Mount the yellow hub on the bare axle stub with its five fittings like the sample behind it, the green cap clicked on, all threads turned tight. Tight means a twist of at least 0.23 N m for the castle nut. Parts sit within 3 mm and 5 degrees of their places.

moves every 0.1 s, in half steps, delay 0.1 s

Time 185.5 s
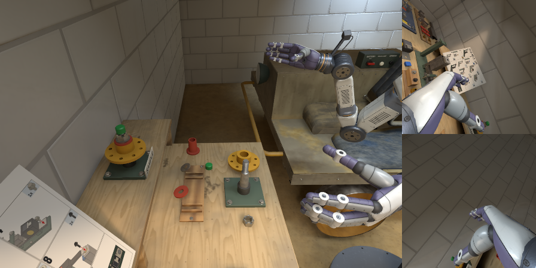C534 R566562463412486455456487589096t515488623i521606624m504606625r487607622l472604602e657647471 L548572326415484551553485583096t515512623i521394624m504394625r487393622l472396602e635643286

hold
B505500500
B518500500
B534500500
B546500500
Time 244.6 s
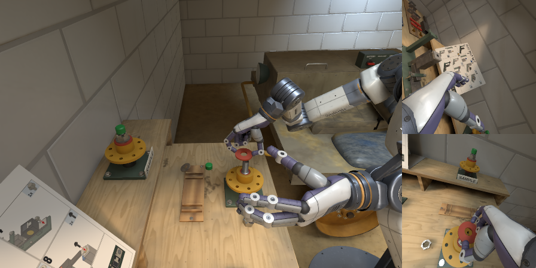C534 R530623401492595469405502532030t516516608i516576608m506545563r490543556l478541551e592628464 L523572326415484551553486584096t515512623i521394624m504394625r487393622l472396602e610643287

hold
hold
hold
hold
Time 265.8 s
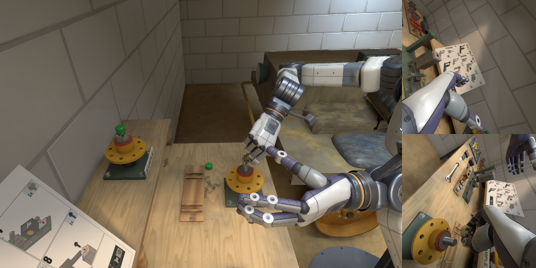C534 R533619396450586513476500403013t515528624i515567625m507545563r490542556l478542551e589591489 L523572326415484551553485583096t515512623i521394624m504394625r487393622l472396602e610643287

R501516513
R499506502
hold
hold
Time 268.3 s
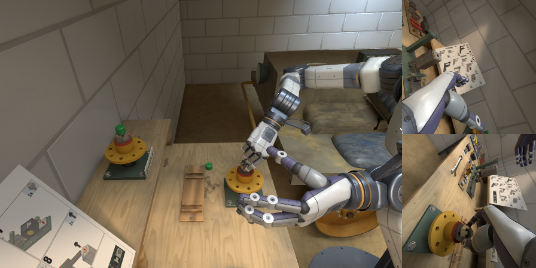C534 R533631400449585513472498404018t515524624i515570625m507545562r490542556l478542551e594597492 L523572326415484551553485584096t515512623i521394624m504394625r487393622l472396602e610643287

R488498486499502464500t500477499m500498507r500499506l500499504
R490500490498502462500t500489500i500508500m500500506l501499503
R492502494498502462500t500499500m500500505r500500504l501499506e472482474
R492500494498502462500t500504500r500500502
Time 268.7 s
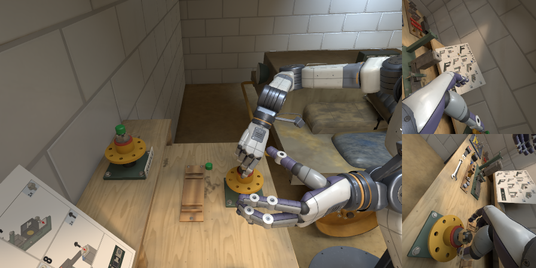C534 R531631398472595513471504404048t515502624i515587625m507543570r490540561l478540554e587595487 L523572326415484551553485584096t515512623i521394624m504394625r487393622l472396602e610643287

R492502491498502462500m500500503r500500502
R494504488499502464500r500500502
R503502482500500480500r500500502
R513500475500500493500r500500502
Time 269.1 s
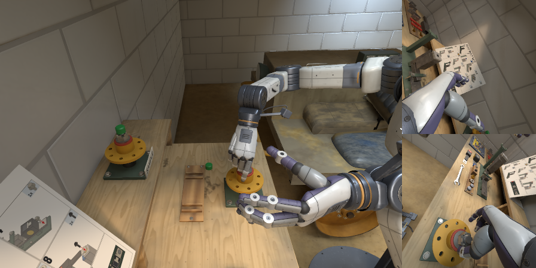C534 R531632396500599512472511405044t515506624i515587626m507543574r490540564l479539559e581593480 L523572326415484551553485584096t515512623i521394624m504394625r487393622l472396602e610643287

R514500471t501503501
R505500466t502506501
R492500467t501508501
R483500473t499510501
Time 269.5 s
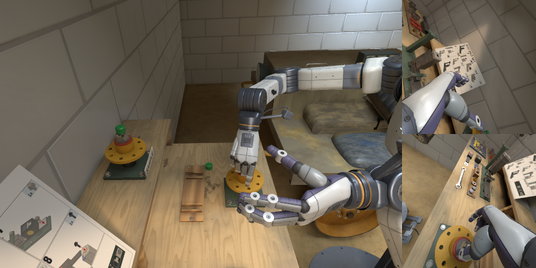C534 R533632391504599512473512405050t517500624i515587626m507543574r490540566l479539559e579593476 L523572326415484551553486584096t515512623i521394624m504394625r487393622l472396602e610643287

R475500484t496509500
R469502495t494506500
R469502509
R473502520t492499500
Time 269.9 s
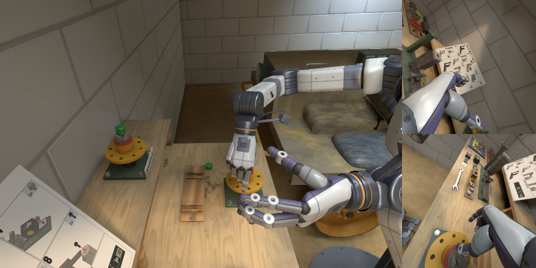C534 R529632386504599512473512405039t520512625i515587626m507543574r490540566l479539559e576593471 L523572326415484551553485584096t515512623i521394624m504394625r487393622l472396602e610643287

R483502527t494495500
R494502532t495492499
R506502532t498490499
R517502527t501489499
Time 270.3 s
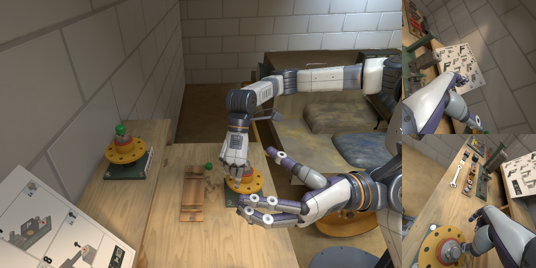C534 R525632390504599512473512405035t511515624i515587626m507543574r490540566l479539559e577593472 L523572326415484551553485584096t515512623i521394624m504394625r487393622l472396602e610643287

R524502518t504489500
R530502507t507491501
R531500495t510495501
R527500483t510500501
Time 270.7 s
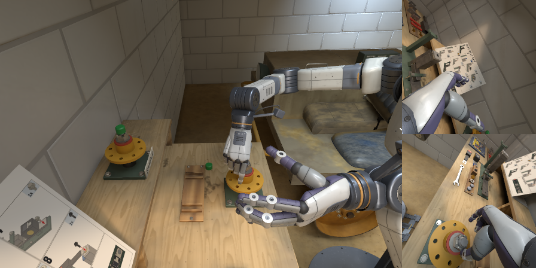C534 R529632394504599512473512404048t507502623i515587626m507543574r490540566l479539559e579593477 L523572326415484551553485584096t515512623i521394624m504394625r487393622l472396602e610643287

R518500476t509504501
R507500470t506507501e489492487
R494500471t503509501e485494479
R485500474t500510500
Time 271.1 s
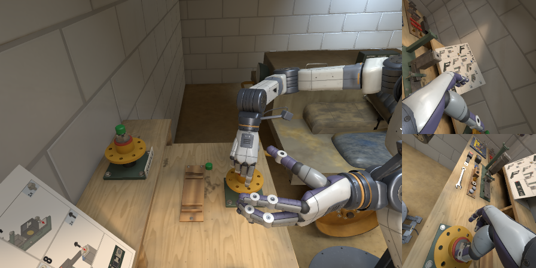C534 R533632390504599512473512405052t519498624i515587626m507543574r490540566l479539559e579593476 L523572326415484551553486584096t515512623i521394624m504394625r487393622l472396602e610643287

R476502482t497510500
R472502494t495507500
R470502508
R473502520t491501500
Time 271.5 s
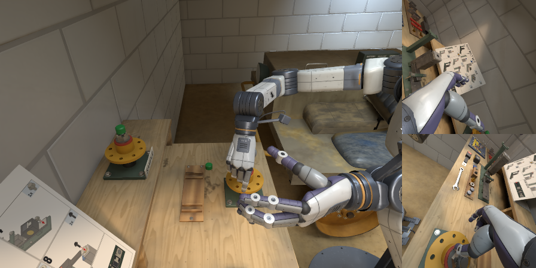C534 R529632386504599512473513405041t523509624i515587626m507543574r490540566l479539559e576593471 L523572326415484551553485584096t515512623i521394624m504394625r487393622l472396602e610643287

R483502527t491497500
R492502534t492493500
R505504534t494490500
R516504529t498487500
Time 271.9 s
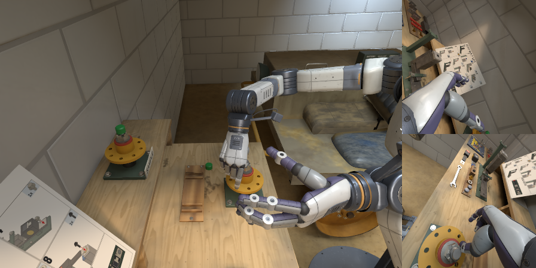C534 R525632390504599512473512405033t513517624i515587626m507543574r490540566l479539559e576593472 L523572326415484551553485584096t515512623i521394624m504394625r487393622l472396602e610643287

R526504519t502488500
R531502508t506490500
R531500495t509494500
R527500483t510499500
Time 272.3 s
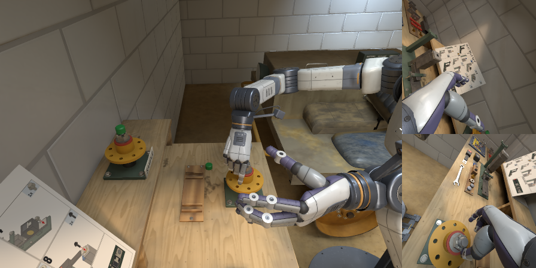C534 R529633394504599512473512405048t507502623i515587626m507543574r490540566l479539559e580593477 L523572326415484551553485584096t515512623i521394624m504394625r487393622l472396602e610643287

R518500476t509502501
R508500469t507505501
R495500469t503507501
R485500474t500509500
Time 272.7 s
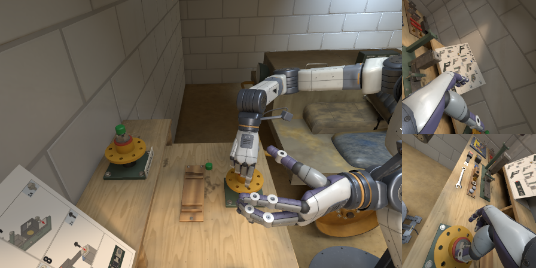C534 R533633390504599512473512405053t518497624i515587626m507543574r490540566l479539559e579594476 L523572326415484551553486584096t515512623i521394624m504394625r487393622l472396602e610643287

R476500485t497510500
R471502496t496508500e489492485
R470502508
R471504519t492502500
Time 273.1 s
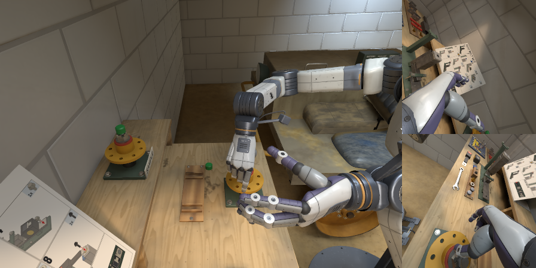C534 R529633386504599512472512405042t524508624i515587626m507543574r490540566l479539559e576593471 L523572326415484551553485584096t515512623i521394624m504394625r487393622l472396602e610643287

R482504529t492497500
R494502532t493493500
R505504534t495490500
R518504530t499486500
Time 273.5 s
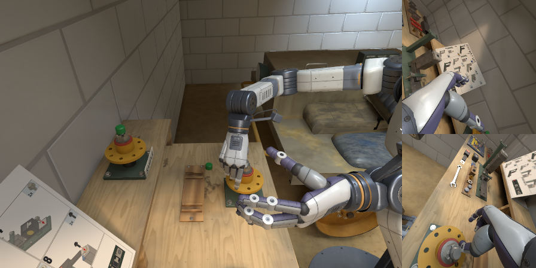C534 R525633390503599512473512405032t514518624i515587626m507543574r490540566l479539559e576593472 L523572326415484551553485584096t515512623i521394624m504394625r487393622l472396602e610643287

R527504520t503485500
R532502511t506487500
R523500502t509493501
Rt509498501
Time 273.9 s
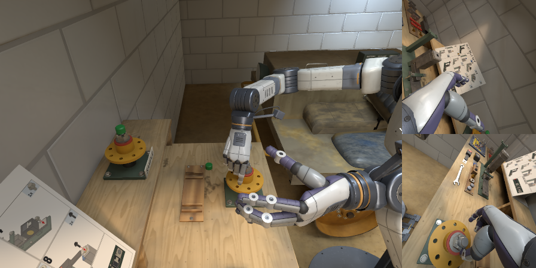C534 R529633395504599512473512405049t509502623i515587626m507543574r490540566l479539559e580593477 L523572326415484551553485584096t515512623i521394624m504394625r487393622l472396602e610643287

Rt506503501
Rt502505501
Rt501506500
R503500500t500507500
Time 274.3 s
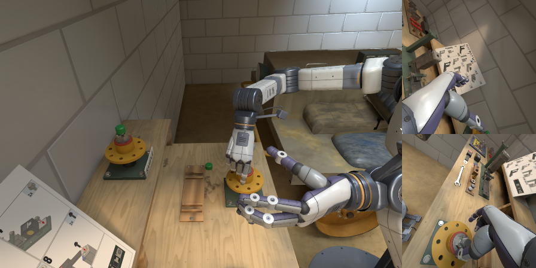C534 R530633394504599512473512405051t518499624i515587626m507543574r490540566l479539559e580593477 L523572326415484551553485584096t515512623i521394624m504394625r487393622l472396602e610643287

R512502491t500507500
R517504483t500507500
R513502475t500508500
R504502471
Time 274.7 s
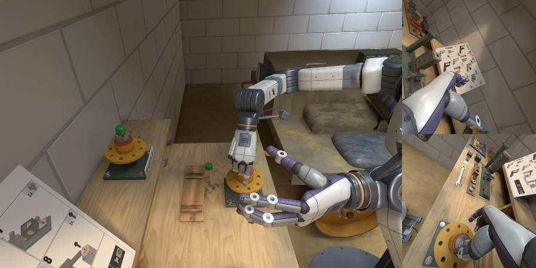C534 R532634393504599512473512405048t518502624i515587626m507543574r490540566l479539559e580594478 L523572326415484551553485584096t515512623i521394624m504394625r487393622l472396602e610643287

R492500470t499508501
R482500474t498508501
R475500484
R471502496t496504500
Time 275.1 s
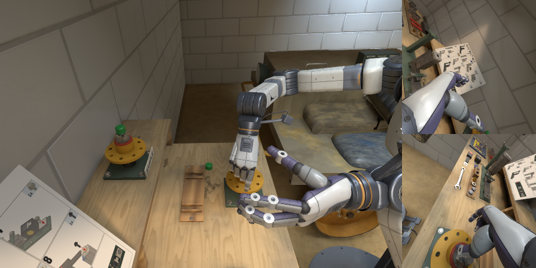C534 R531634387504599512473512405042t521508625i515587626m507543574r490540566l479539559e577594473 L523572326415484551553485584096t515512623i521394624m504394625r487393622l472396602e610643287

R471502509t495501500
R474500518t494498500
R483500527t494495500
R494502532t495491499
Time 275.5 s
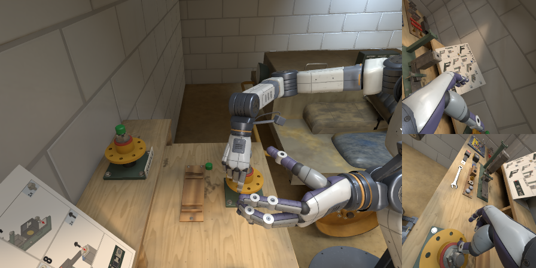C534 R526634388504599512473512405034t519516625i515587626m507543574r490540566l479539559e576594471 L523572326415484551553485584096t515512623i521394624m504394625r487393622l472396602e610643287

R507502535t497488499e514494528
R518502530t500484500
R527502520t505484500
R532500506t507488500
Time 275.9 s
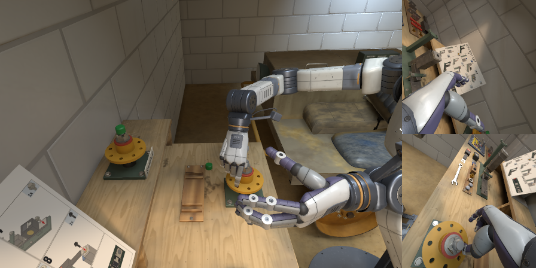C534 R526634393503599512473512405039t509511624i515587626m507543574r490540566l479539559e578593475 L523572326415485551553485584096t515512623i521394624m504394625r487393622l472396602e610643287

R532500494t509494500
R526500482t508499500
R516500475t505503500
R503500472t500506501
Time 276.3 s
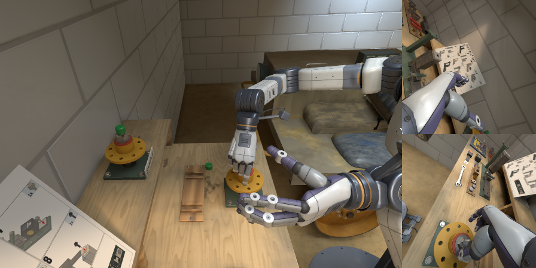C534 R532634393503599512473512405051t516499624i515587626m507543574r490540566l479539559e580594478 L523572326415484551553485584096t515512623i521394624m504394625r487393622l472396602e610643287

R493500472t498507501
R487500473t496508501
R487500473t494510501
R495500479t493508500
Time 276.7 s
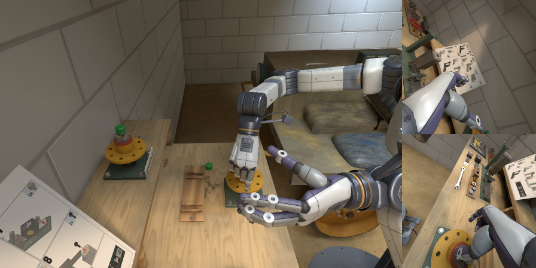C534 R532634387504599512473512405048t520502624i515587626m507543574r490540566l479539559e577594473 L523572326415484551553486584096t515512623i521394624m504394625r487393622l472396602e610643287

R518498506t493506500
R538498533t499500500
R528500550t501497500
R504500552t502497500
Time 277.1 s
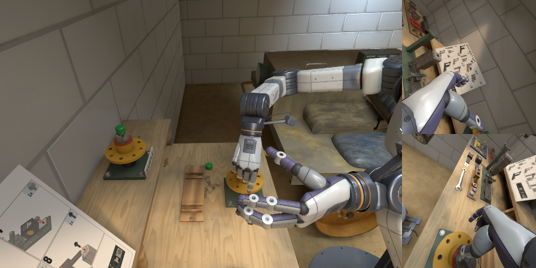C534 R535634388503599512473512405040t513510624i515587626m507543574r490540566l479539559e579594475 L523572326415484551553485584096t515512623i521394624m504394625r487393622l472396602e610643287

R479502546
R467500538497500500500
R478494531485500504500
R496490522478500506500e531508535
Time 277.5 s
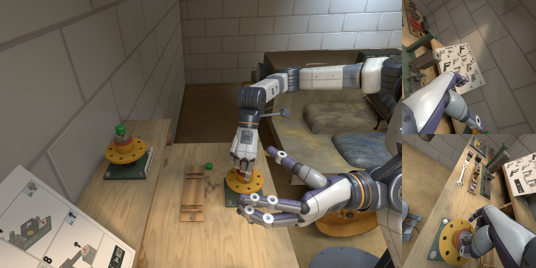C534 R532634398503599511473511404043t515507625i515587626m507543574r490540566l479539559e583594481 L523572326415484551553485584096t515512623i521394624m504394625r487393622l472396602e610643287

R504494515486500505500e523502527
hold
hold
hold
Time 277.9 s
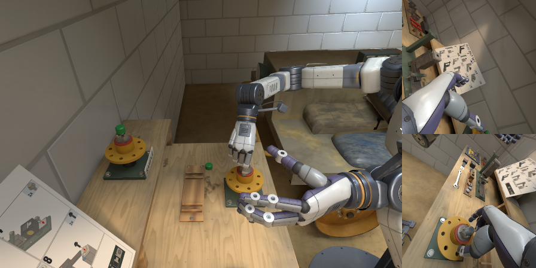C534 R532632401500600501473500404043t515507625i515587626m507543574r490540566l479539559e587595486 L523572326415484551553486584096t515512623i521394624m504394625r487393622l472396602e610643287

hold
hold
hold
R501498498
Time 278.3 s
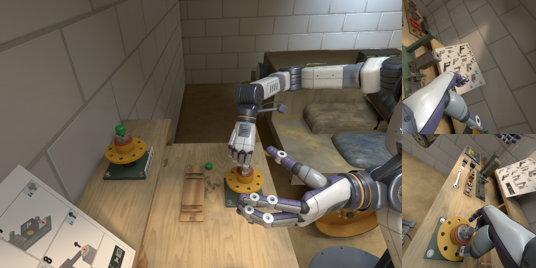C534 R532632401500600501473501404043t515507625i515587626m507543574r490540566l479539559e587595486 L523572326415484551553485584096t515512623i521394624m504394625r487393622l472396602e610643287

hold
hold
hold
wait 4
R499504502497500500500t500505500i500495500
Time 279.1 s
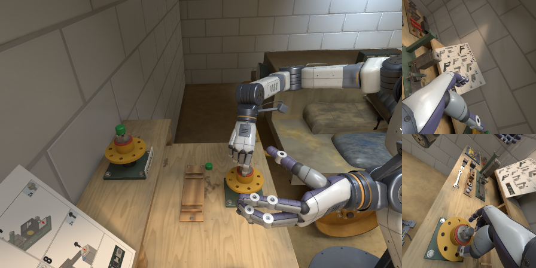C534 R532632401500600501473501404043t515507625i515587626m507543574r490540566l479539559e587595486 L523572326415484551553485584096t515512623i521394624m504394625r487393622l472396602e610643287

R499506502497494500500t500511500i500489500
R499504502498458499500t500511500i500489500
R498502499500420500500t501510499i501491499m500500499r500500499l500501499
R498500496500404500500t500501500i500497500m499500500r500501500l500501500
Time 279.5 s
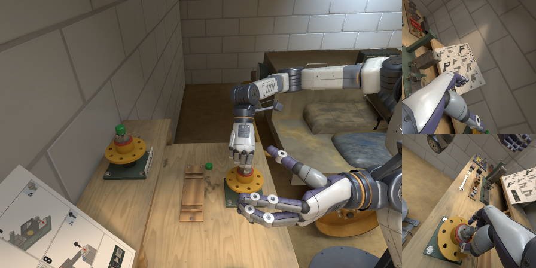C534 R532633401500600500494500400028t515517625i515577626m507543574r490540566l479539559e586596485 L523572326415484551553486584096t515512623i521394624m504394625r487393622l472396602e610643287

R500500497500398500500t500503499i500494499r500501500
R500498500500398500500t501516497i502482496m500500498r500500498l500500499
R500500500500398500500t500499500i500502500m500501500r500499500l500499500e449478413
R500500500502396501500t500496501e454460417
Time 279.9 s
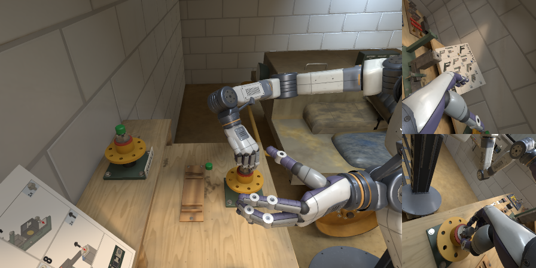C534 R532633401500600499564499423017t516524623i516569624m506543573r490541565l479539559e576596470 L523572326415484551553485584096t515512623i521394624m504394625r487393622l472396602e610643287

R500500500502406501500t499493501i499508501r500500501e459442428
R500498500501442498500i499503500m500500501e478450459
Rt500499500
R499500502500496500500i500499500
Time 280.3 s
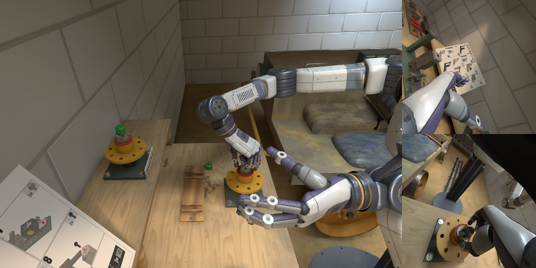C534 R532633401501600500595499467027t515517624i515576625m506544574r490540566l478539559e568586456 L523572326415484551553485584096t515512623i521394624m504394625r487393622l472396602e610643287

R499502502
hold
hold
hold
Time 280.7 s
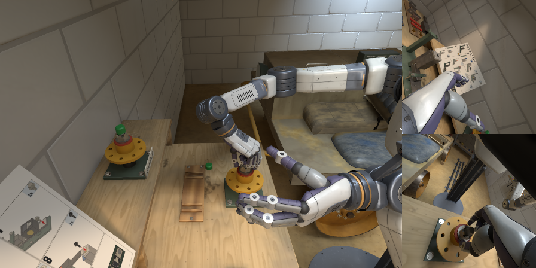C534 R532633401501600500595499468027t515518624i515576625m506544574r490540566l478539559e568585455 L523572326415484551553485584096t515512623i521394624m504394625r487393622l472396602e610643287

hold
R500502500
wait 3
Rt500505500i500495500
hold
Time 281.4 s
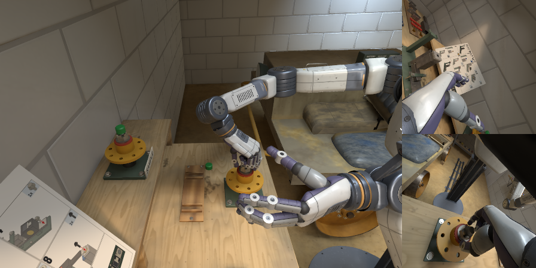C534 R532633401501600500595499468027t515518624i515576625m506544574r490540566l478539559e568586455 L523572326415484551553485584096t515512623i521394624m504394625r487393622l472396602e610643287

Rt500505500i500495500
Rt500504500i500495500
Rt500504500i500495500
Rt500504500i500495500
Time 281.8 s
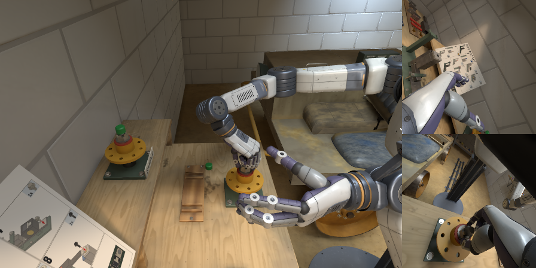C534 R532633401501600500595499468019t515523624i515570625m506544574r490540566l478539559e568586455 L523572326415484551553485584096t515512623i521394624m504394625r487393622l472396602e610643287

Rt500499500i500498500
Rt501515496i502485496m500500499r500500499l501501499
Rt503531489i505470488m500500497r500500497l501501498
Rt505542481i507461480l501500497
R500500500500522500500m500500497r500500497l501500497
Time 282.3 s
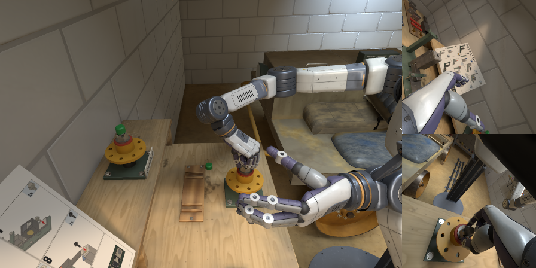C534 R532633401501600500595499468014t515526624i515566625m506544573r490540565l479539558e568586455 L523572326415484551553485584096t515512623i521394624m504394625r487393622l472396602e610643287

R500500500502558501500t505541481i508461479m500500497r500500497
R500498500500584500500m500500497r500500497l500500498
R500500500499592502500m500500497r500500497l500500498e539512583
R500500500499592502500
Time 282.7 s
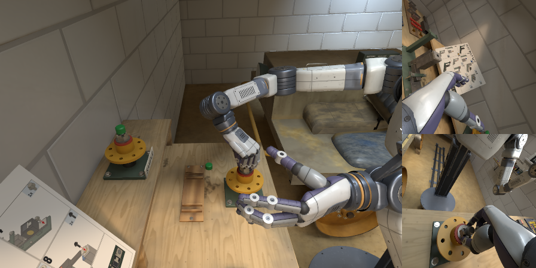C534 R531633401501600500577500436013t515527624i515566625m506544569r490540561l479539555e572588464 L523572326415484551553485584096t515512623i521394624m504394625r487393622l472396602e610643287

R500498500500592500500m500500497r500501497l500501498
R500498500500594500500e549496575
R498500499499594502500t509541481m500500497l500501498
R498498499497572500500
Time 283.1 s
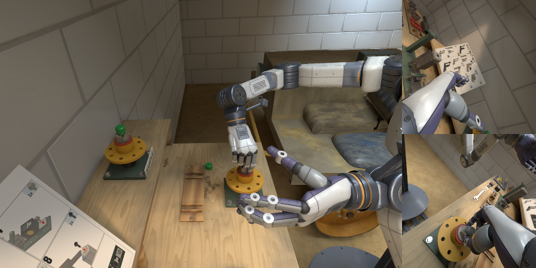C534 R532633401500600500518500402012t509527624i517566625m506544566r490541558l479540553e581589481 L523572326415484551553485584096t515512623i521394624m504394625r487393622l472396602e610643287

R496498499497536500500t516541481i506461480m500501498r500501499l500501499
hold
Rt521541481i505462480m500501499l500501499
Rt522541480r499501499
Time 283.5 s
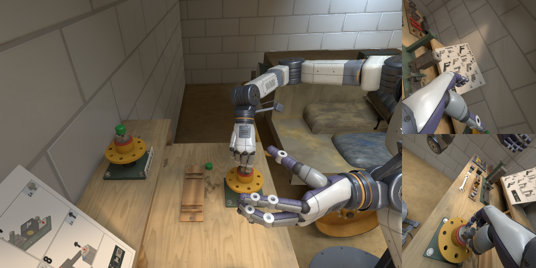C534 R532633400500600499486499401011t503528623i518564625m506545563r490542557l478541551e586588487 L523572326415484551553486584096t515512623i521394624m504394625r487393622l472396602e610643287

Rt512522494i501479493r500501500
R494496501502502501500t499500500i499500500r500499500l500500501
R494490501t500498500i500502500r500499501
R493480502t500497500i500504500
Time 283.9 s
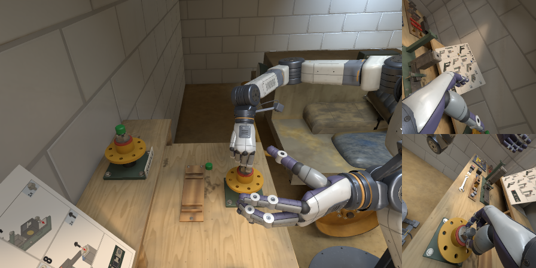C534 R532633400500600499485499401014t503526623i518566625m506545563r490542557l478542551e586588487 L523572326415484551553485584096t515512623i521394624m504394625r487393622l472396602e610643287

R495470504t504489500i500509500m500499503r500500502l501499502
R499462502t507490501i498510500m500499506l501498503
R500460500t509494501i498505500r500499506l501498505
R501466498t507500501m500500506r500499504
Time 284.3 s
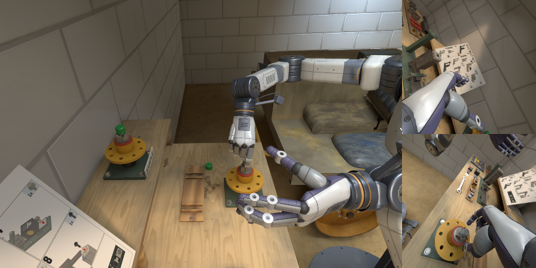C534 R532626401500600499485499401028t508517624i517576625m506544567r490541559l479540554e585585487 L523572326415484551553485584096t515512623i521394624m504394625r487393622l472396602e610643287

R500478500t505501501i499499500m500500505l500500503e499484502
R500492500m500499504r500500502l500500502
Rt502501500m500500503r500500502
Rr500500502l500500502
